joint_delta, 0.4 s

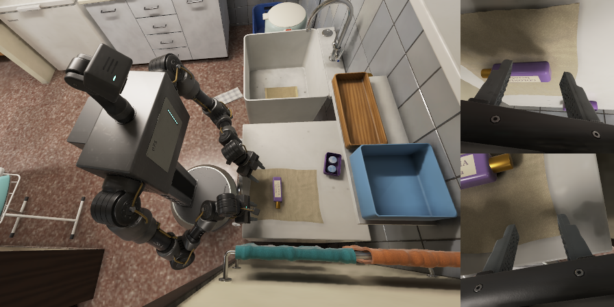R joints 13 21 -45 128 32 -102 10, 452 -161 62, 47 7 -88, 15 -99 0, 50. L joints 21 9 -55 119 0 -98 40, 453 16 70, 54 -14 -83, 30 95 3, 61. Torso joints 818. Base. Camera 486 -294 1042, -18 37 -91, 98 17 -12

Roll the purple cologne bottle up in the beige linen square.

R500500500500500499500500 L475493502521554441482500 B500500500
